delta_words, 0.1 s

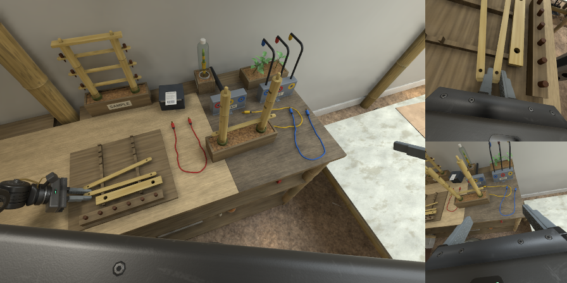R 481 397 266, -32 61 72, 92 0 40, 110. L -478 768 252, 65 72 23, 33 0 -94, 16. Base. Head 5 57. Camera 795, 0 84 54, 100 0 0

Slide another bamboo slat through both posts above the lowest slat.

R right 0 L up 4 close 16 B500500500
